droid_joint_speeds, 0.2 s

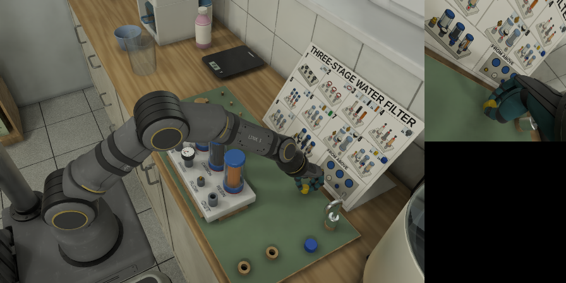R joints 14 44 6 86 -35 16 39, 623 -103 41, 0 0 -100, 94 -34 0, 12, tips 12 26 104, 17 51 105, 4 51 105. Torso joints 573. Base. Camera 133 -490 822, 32 61 -72, 89 -46 -1

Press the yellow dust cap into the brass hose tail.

[0.26, -0.43, 0.37, 0.06, 0.20, 0.40, -0.37, 1.00, 0.000, 0.000, 0.000, 0.001, -0.006, 0.000, 0.000, 0.000, 0.000, 0.000, 0.000, 0.000, 0.00]
